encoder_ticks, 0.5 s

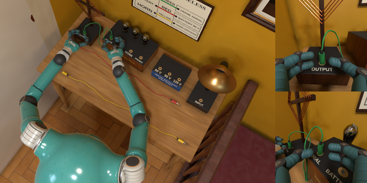R joints 82 10 -34 62 1 -27 122, 762 137 133, 84 51 -16, 53 -84 9, 31, tips 0 -25 130, 12 23 130, -12 23 130. L joints 50 43 -10 80 27 -19 102, 763 331 75, 98 -15 -16, -17 -98 -9, 31, tips 0 25 130, 12 -23 130, -12 -23 131. Torso joints 391. Base. Camera -94 -236 1743, 35 7 -93, 34 -94 6
2977,2165,1656,2759,2054,1740,3440,31,0,-25,130,12,23,130,-12,23,130,2617,2542,1939,2962,2351,1835,3211,31,0,25,130,12,-23,130,-12,-23,131,391,0,0,2048

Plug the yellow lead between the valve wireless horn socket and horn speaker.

2924,2446,1578,3155,2339,1492,3334,30,0,-24,129,12,24,131,-12,23,131,2604,2754,1828,3101,2519,1698,3154,30,0,25,130,12,-22,130,-12,-23,131,391,0,0,2048
